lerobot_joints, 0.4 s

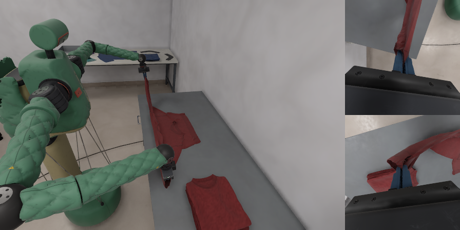R joints 106 87 -117 114 90 -69 26, 620 -562 1037, 13 14 -98, -1 99 14, 3. L joints 93 90 -102 109 92 -71 107, 617 635 1041, 14 -13 -98, -99 -1 -14, 3. Torso joints 784. Base. Camera 488 -1086 1814, 20 79 -58, 98 -21 5
{"right_j1.pos": 106.3, "right_j2.pos": 87.1, "right_j3.pos": -117.0, "right_j4.pos": 114.1, "right_j5.pos": 90.0, "right_j6.pos": -69.2, "right_j7.pos": 25.8, "right_grip.pos": 3, "left_j1.pos": 92.8, "left_j2.pos": 90.3, "left_j3.pos": -102.2, "left_j4.pos": 108.5, "left_j5.pos": 92.0, "left_j6.pos": -71.0, "left_j7.pos": 107.5, "left_grip.pos": 3, "t1.pos": 783.9, "forward.pos": 0.0, "left.pos": 0.0, "turn_left.pos": 0.0}

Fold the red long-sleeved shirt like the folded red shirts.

{"right_j1.pos": 102.4, "right_j2.pos": 84.3, "right_j3.pos": -122.5, "right_j4.pos": 113.5, "right_j5.pos": 86.0, "right_j6.pos": -63.7, "right_j7.pos": 28.8, "right_grip.pos": 5, "left_j1.pos": 85.1, "left_j2.pos": 88.1, "left_j3.pos": -103.3, "left_j4.pos": 108.2, "left_j5.pos": 88.2, "left_j6.pos": -66.1, "left_j7.pos": 109.4, "left_grip.pos": 4, "t1.pos": 784.2, "forward.pos": -0.1, "left.pos": 0.0, "turn_left.pos": 0.0}
